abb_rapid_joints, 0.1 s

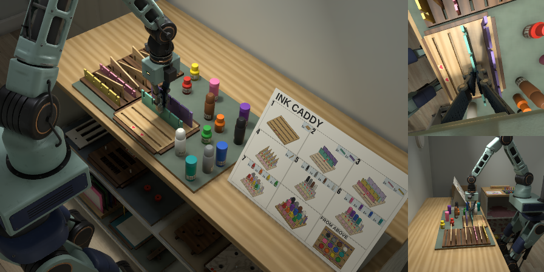R joints -22 32 -18 118 19 32 -100, 454 53 873, 1 1 -100, 100 0 1, 4. Torso joints 370. Base. Camera -274 -828 1910, 51 48 -71, 72 -69 5
MoveAbsJ [-22.2,32.4,-18.4,117.8,19.5,32.2,-100.2], vmax, fine, tool0;
g_MoveTo 4.1;
Set_torso [370.2];
Set_base [0.0,0.0,0.0];

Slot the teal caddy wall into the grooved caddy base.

MoveAbsJ [-22.4,32.6,-18.4,117.7,19.4,32.1,-100.0], vmax, fine, tool0;
g_MoveTo 0.0;
